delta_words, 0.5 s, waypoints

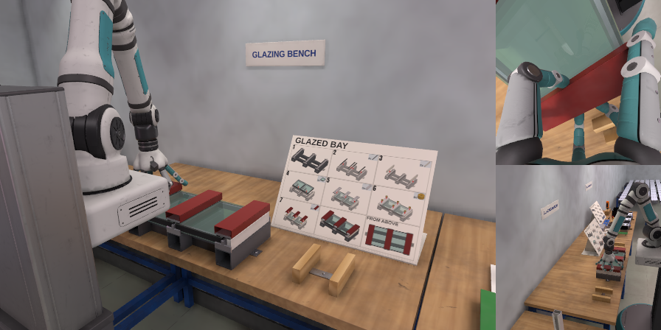R -308 415 1045, 3 100 -2, -85 3 53, 55, tips 0 -35 138, 107 -36 134, 20 29 138, -19 29 137, -106 -35 135. Base. Camera 512, -1 30 96, 100 2 0

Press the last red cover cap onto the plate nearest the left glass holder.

R down 4 tipaway 0 close 15t500519490i494503505m490485492r509486493l507502505 B499501500
